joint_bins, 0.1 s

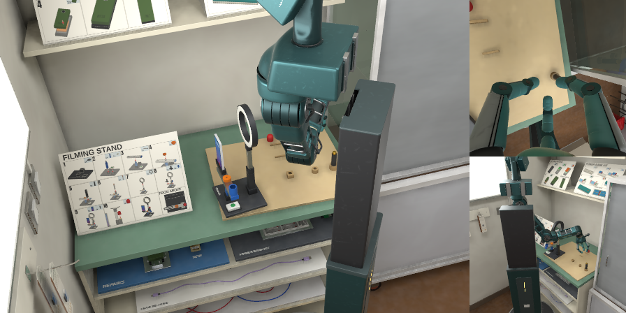R joints 87 27 77 29 -81 95, 136 -529 181, -17 -30 -94, -98 15 13, 34, tips 0 -25 153, 21 12 153, -22 13 152. Torso joints 830. Base. Camera -242 1002 1375, 33 -70 -64, -93 -37 -7

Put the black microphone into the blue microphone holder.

134 131 113 128 133 117 59 128 128 128 128 128 128 128 128 128 128 128 128 128
